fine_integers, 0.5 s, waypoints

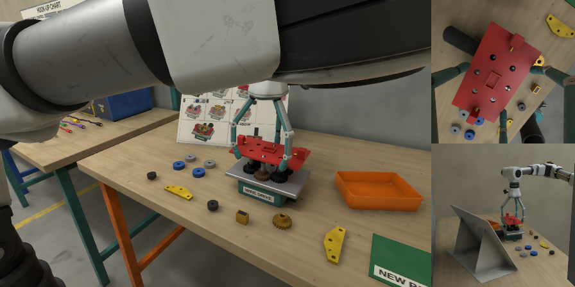R 465 -413 939, 0 0 -100, -100 3 0, 121, tips 0 -76 199, 54 32 200, -54 32 200. Base. Camera -4 -593 1205, 74 52 -42, 55 -83 -5
46454,-41255,93880,-21852,22549,-50,12141,0,-7606,19906,5353,3151,20023,-5447,3194,20002,0,0,0

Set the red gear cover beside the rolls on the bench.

46485,-34044,96880,-21876,22552,-49,10541,0,-6134,20069,5099,2140,20022,-5127,2149,20001,3,93,0
